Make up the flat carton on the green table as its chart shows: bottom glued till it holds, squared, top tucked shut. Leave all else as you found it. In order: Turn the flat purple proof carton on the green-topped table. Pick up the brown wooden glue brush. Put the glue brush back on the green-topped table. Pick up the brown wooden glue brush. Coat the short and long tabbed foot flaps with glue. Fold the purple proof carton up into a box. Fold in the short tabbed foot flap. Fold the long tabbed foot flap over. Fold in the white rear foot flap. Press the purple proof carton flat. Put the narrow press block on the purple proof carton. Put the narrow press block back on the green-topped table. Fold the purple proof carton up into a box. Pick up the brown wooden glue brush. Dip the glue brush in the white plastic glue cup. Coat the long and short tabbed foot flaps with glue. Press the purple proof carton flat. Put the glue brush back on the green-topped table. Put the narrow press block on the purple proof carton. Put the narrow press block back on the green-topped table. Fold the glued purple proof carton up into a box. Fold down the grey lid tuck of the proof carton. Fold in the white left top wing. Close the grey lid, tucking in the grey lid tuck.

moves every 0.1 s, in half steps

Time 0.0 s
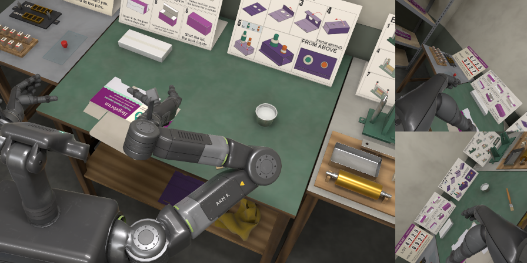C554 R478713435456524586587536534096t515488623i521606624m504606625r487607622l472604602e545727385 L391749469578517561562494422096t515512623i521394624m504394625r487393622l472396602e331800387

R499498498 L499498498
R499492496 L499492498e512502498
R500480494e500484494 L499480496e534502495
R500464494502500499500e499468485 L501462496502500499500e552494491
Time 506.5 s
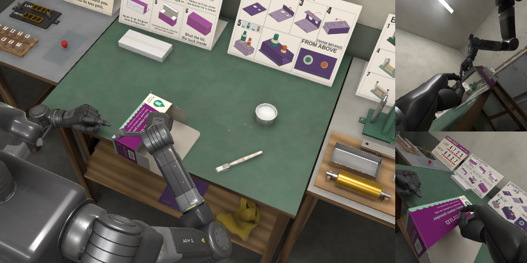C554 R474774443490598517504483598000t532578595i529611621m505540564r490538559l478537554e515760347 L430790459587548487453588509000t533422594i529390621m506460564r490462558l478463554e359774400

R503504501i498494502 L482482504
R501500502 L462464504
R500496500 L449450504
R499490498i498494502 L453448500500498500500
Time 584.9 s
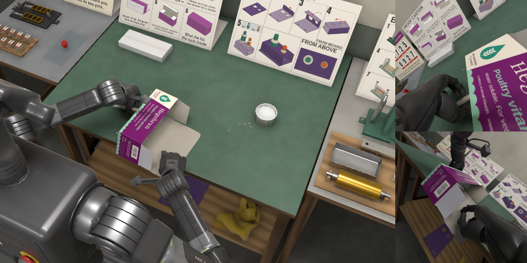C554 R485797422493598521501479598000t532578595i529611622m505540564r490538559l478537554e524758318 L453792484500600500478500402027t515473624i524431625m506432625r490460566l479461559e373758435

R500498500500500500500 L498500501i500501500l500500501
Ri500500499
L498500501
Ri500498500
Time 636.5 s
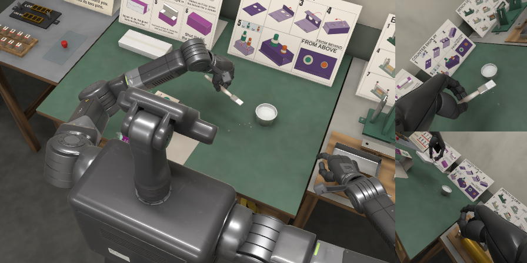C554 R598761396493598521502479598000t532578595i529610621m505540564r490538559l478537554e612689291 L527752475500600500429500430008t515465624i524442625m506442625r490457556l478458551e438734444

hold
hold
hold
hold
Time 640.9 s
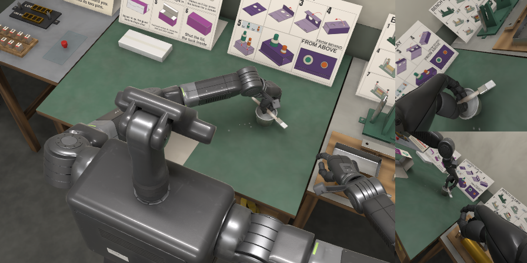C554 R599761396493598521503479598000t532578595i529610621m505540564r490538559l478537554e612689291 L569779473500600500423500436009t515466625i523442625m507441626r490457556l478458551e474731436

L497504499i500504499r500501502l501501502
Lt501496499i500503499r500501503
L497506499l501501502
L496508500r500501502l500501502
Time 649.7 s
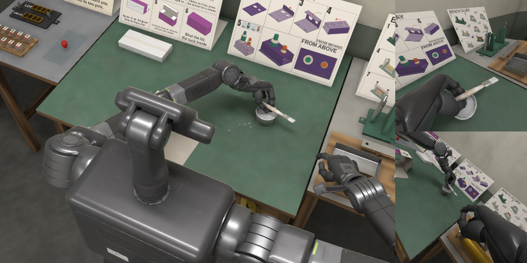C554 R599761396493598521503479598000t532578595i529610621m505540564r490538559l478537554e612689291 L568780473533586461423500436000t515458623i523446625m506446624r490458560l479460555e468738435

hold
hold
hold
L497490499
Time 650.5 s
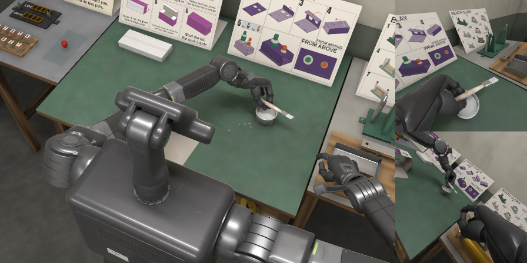C554 R599761396493598521503479598000t532578595i529610621m505540564r490538559l478537554e612689291 L566777476533586461423500436000t515458623i523446625m506446624r490458560l479460555e467737436

L466496527
L465500528
L466500527
L470502525501500502500
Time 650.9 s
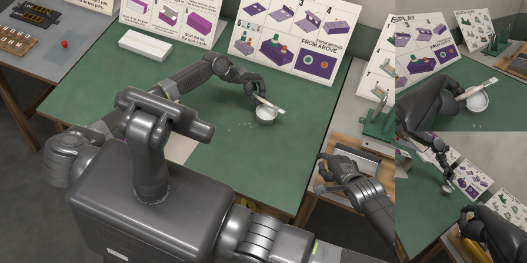C554 R598761396493598521503479598000t532578595i529610621m505540564r490538559l478537554e612689291 L560777481533586461423500436000t515458623i523446625m506446624r490458560l479460555e464737437

L475508518504500505500
L486514509509502509500
L493518503510500513500
L498518501510500513500
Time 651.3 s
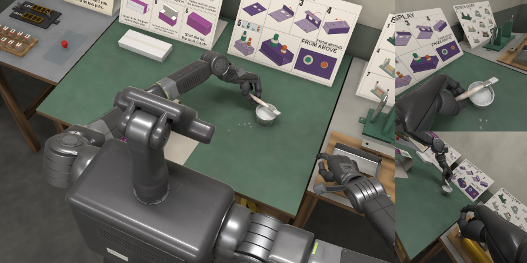C554 R599761396493598521503479598000t532578595i529610621m505540564r490538559l478537554e612689291 L558781483527590465423498436000t515458623i523446625m506446624r490458560l479460555e463736438

L498518501512500512500e504492503
L499514498
L497510499504500505500
L497508499
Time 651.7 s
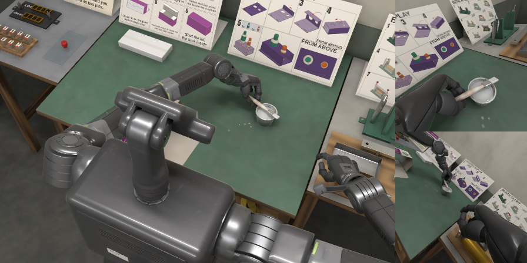C554 R599761396493598521503479598000t532578595i529610621m505540564r490538559l478537554e612689291 L558784483523592469423498436000t515458623i523446625m506446624r490458560l479460555e464735438

L497508499500500500500
hold
Lt500501500i500499500m500499500
Lt500502500i500498500m500498500
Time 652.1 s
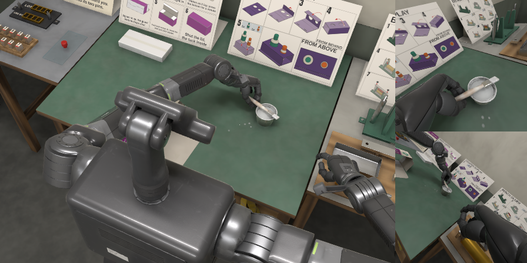C554 R599761396493598521503479598000t532578595i529610621m505540564r490538559l478537554e612689291 L558785483523592469423498436000t515458623i523446625m506446624r490458560l479460555e464736438

Lt500504500i500496500m500497500r500500501l500500501
Lt500505501i500496501m500496501r500501503l500500502
Lt500505501r500502503l500501502
Li500498500m500498501r500501503l500501503
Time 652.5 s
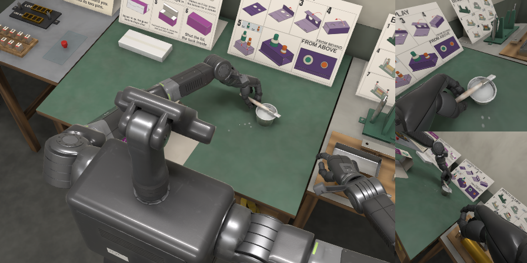C554 R599761396493598521503479598000t532578595i529610621m505540564r490538559l478537554e612689291 L558785483523592469423498436007t515464624i523442626m506442625r490460563l479461557e464736438

Lt500504500i500498499m500498500r500500502
Lt500505500i500496500m500496500r500500502
Lr500500502l501500501
hold
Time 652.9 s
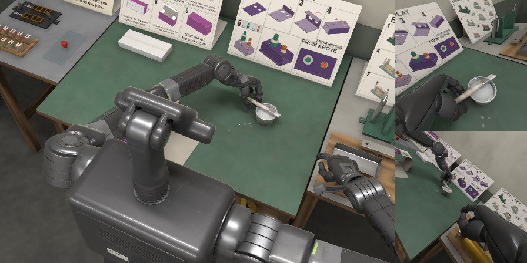C554 R599761396493598521503479598000t532578595i529610621m505540564r490538559l478537554e612689291 L558785483523592469423498436015t515468624i523438626m506438625r490460566l479461559e464736438

Lt500502500i500498500m500497500
Lt500503500i500497500m500497500
hold
hold
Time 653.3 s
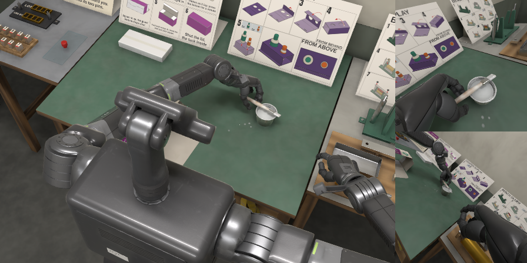C554 R599761396493598521503479598000t532578595i529610621m505540564r490538559l478537554e612689291 L558785483523592469423498436021t515471624i523435626m506435625r490460566l479461559e464736438

Lt500503500i500497500m500498500
Lt500503500i500497500m500497500
Lt500503500
hold
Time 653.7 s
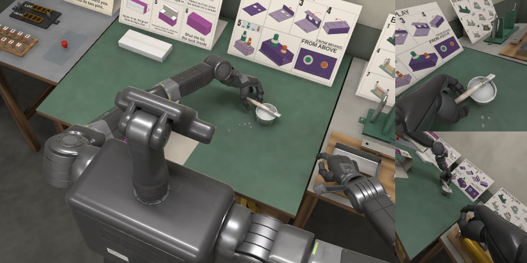C554 R599761396493598521503479598000t532578595i529610621m505540564r490538559l478537554e612689291 L558785483523592469423498436027t515474624i523432626m506432625r490460566l479461559e464736438

Lt500502500i500498500m500498500
hold
hold
hold
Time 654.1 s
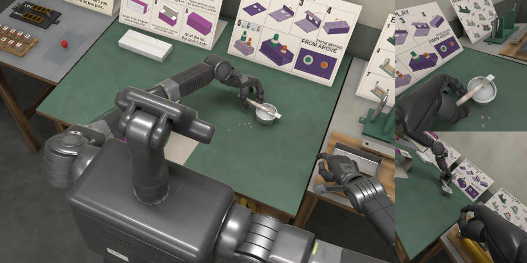C554 R599761396493598521503479598000t532578595i529610621m505540564r490538559l478537554e612689291 L558785483523592469423498436030t515476624i523431626m506431625r490460566l479461559e464736438

hold
L497492495509492509500t500499500i500501500m500501500
L498486492518482518500
L499480489522478523500
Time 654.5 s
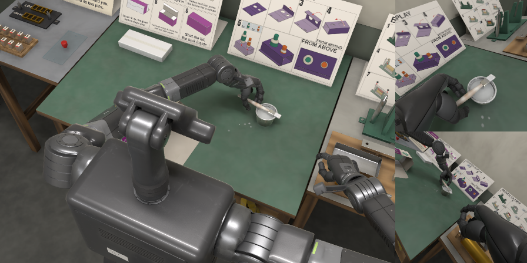C554 R599761396493598521503479598000t532578595i529610621m505540564r490538559l478537554e612689291 L558784483518596477428497431029t515475624i523431626m506431625r490460566l479461559e463736438

L498480490523476525500
L498482490523476525500
L499482489525476524500t500498500i500503500m500503500
L499484489525478524500i500502500m500501500
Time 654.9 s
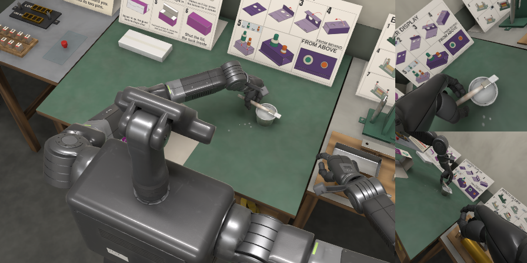C554 R599761396493598521503479598000t532578595i529610621m505540564r490538559l478537554e612689291 L557781482504600494440498420026t515474624i523433626m506433625r490460566l479461559e464734439

L499484489522480523500t501495499i500503499m500502499r500500497l500499498
L503490492514486515500t501500500i500501500m501500500r500500501l500500501
L504496494t500497500i500503500m500502500r500500499l500499500
L503498496t500497500i500502500m500502500r500499498l500500498
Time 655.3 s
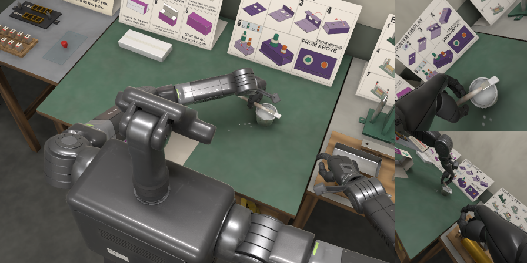C554 R599761396493598521503479598000t532578595i529610621m505540564r490538559l478537554e612689291 L558780481496600502447500415021t515471624i523436625m506434625r490460565l479461559e469732438

Lt500501500i500501500m499500500r500500501l500500501
L497498499500500500500t500502500i500499500m500500501r500500502l500500501
Lr500500502
hold
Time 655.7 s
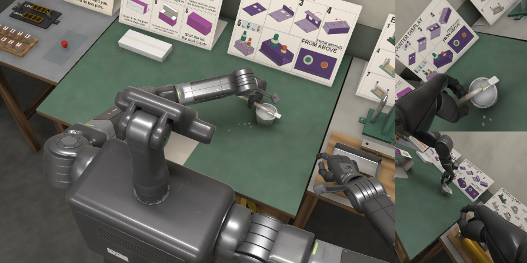C554 R598761396493598521502479598000t532578595i529610621m505540564r490538559l478537554e612689291 L558780481496600502447500415022t515472624i523435625m506435626r490459566l479461559e470732437

L499496498503500501500t500499500i500501500m500501499
L499494498504500503500t500495499i500503499m500503498r500500498l500500498
L499492498504500505500t500500501i501500500m500501499r500501500l500501500
Lt500497500i500501500m500502500r500500499l501500499
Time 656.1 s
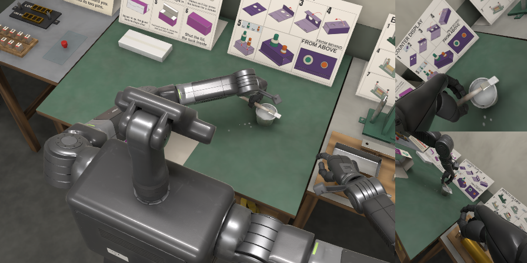C554 R599761396493598521503479598000t532578595i529610621m505540564r490538559l478537554e612689291 L558779481493600504447500415019t515470624i524437625m506437624r490460565l478461559e470731437

Lt500497499i500501500m500502500r500500497l501500498
Lt500501500i500499500m500499501r500500501l500500501
hold
Lt500500501i500502501m500502501l500500502
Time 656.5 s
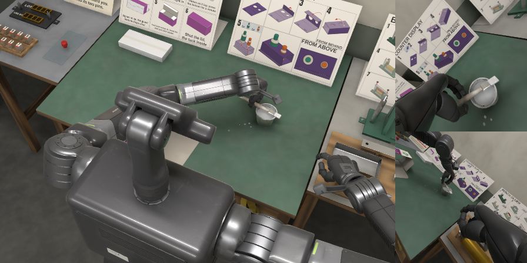C554 R599761396493598521503479598000t532578595i529610621m505540564r490538559l478537554e612689291 L558779481493600505447500415019t515470624i524436625m506436625r490460566l478461559e471731437

Lt500496500i500504500m500505500
Li500505500m500506500
Lt500496500i500506500m500506500
Lt500499500i500505500m500506500
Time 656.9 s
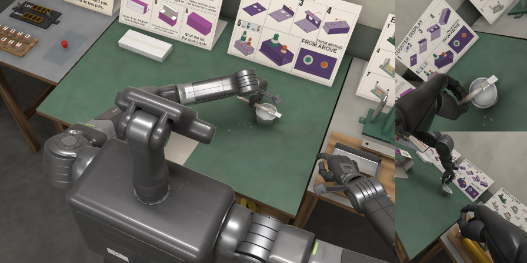C554 R599761396493598521503479598000t532578595i529610621m505540564r490538559l478537554e612689291 L558779481493600505447500415010t515467625i524441626m506442626r490460566l479461559e471731437

Li500501499m500501499
Lt500494498i499501499m500502498r500500499l500500499
Lt501488496i499502498m500503497r500500497l500500497
Lt501488496i499504498m500505497l501500497
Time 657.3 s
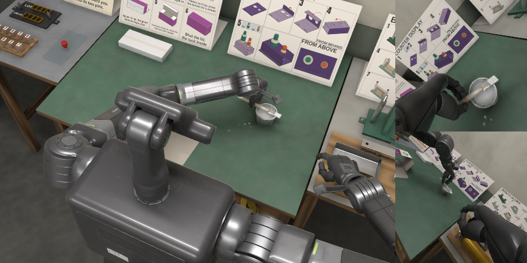C554 R599761396493598521503479598000t532578595i529610621m505540564r490538559l478537554e612689291 L558779481493600505447500415009t515466624i524441625m507443625r490460564l478461558e471731437

Li499505499r500500497
Lt501490497i499506499m499506498r500500497l501499498
Lr500500497l501500498
Lr500500497l500500498
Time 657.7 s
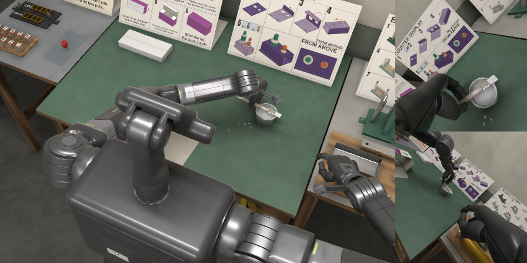C554 R599761396493598521503479598000t532578595i529610621m505540564r490538559l478537554e612689291 L558779481493600505447500415008t515465624i524442626m506443625r490460561l479460555e471731437

Lr500500497l500500498
Lt500495499i500503499m500503499r500500499l500500499
Lt500499500i500499500m501500500r500500502l500500501
Lt500501500m500499500r500500502
